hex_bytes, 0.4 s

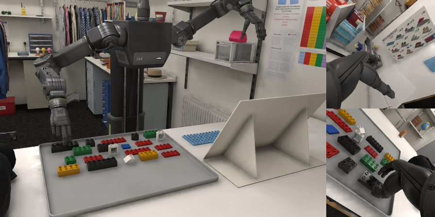R -337 426 950, 0 100 0, 45 0 -89, 42, tips 13 12 104, 20 66 105, 5 66 105, -8 34 55, -18 33 50. L 404 46 1320, 0 100 0, -59 0 81, 81, tips 13 10 103, 18 -89 104, 3 -89 105, -11 -90 102, -24 -88 86. Base. Camera 471, 1 29 96, 100 -5 0

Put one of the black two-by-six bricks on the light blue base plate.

7EC80284A80080080079B800800800800800800800800800800800800800800800800800800800800800000800800800800800800800800800800800800800800800800800800
